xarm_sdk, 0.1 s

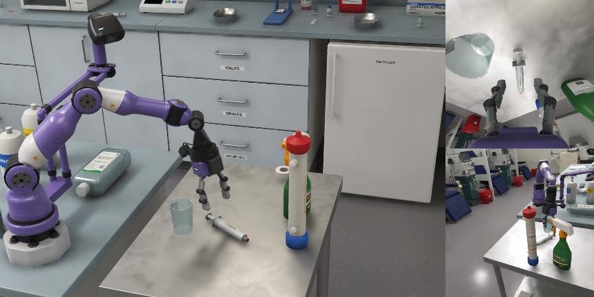R 388 194 79, 19 -2 -98, 50 86 8, 52. Camera 833 -993 846, -30 84 -44, 95 31 -4
arm.set_servo_cartesian([388.5, 193.9, 79.4, 175.2, 9.7, 148.8])
arm.set_gripper_position(537)

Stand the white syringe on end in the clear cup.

arm.set_servo_cartesian([389.9, 193.5, 73.4, 175.1, 9.7, 148.7])
